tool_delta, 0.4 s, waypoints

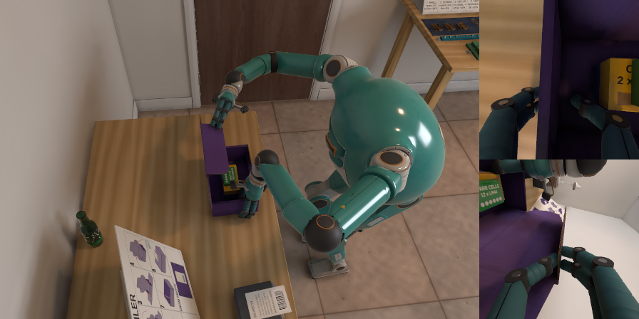R -52 952 883, -27 2 -96, 26 -96 -9, 0, tips 0 -7 144, 12 9 145, -12 7 145. L 42 1151 692, -29 95 -12, -14 8 99, 34, tips 0 25 144, 12 -26 147, -12 -26 146. Base. Camera 1172, 2 79 62, 100 -3 0

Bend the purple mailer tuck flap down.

R491472508501500437500t500516491i500483493m500489494 L495500514503498501518t500518504i500500500m500500500 B500500500
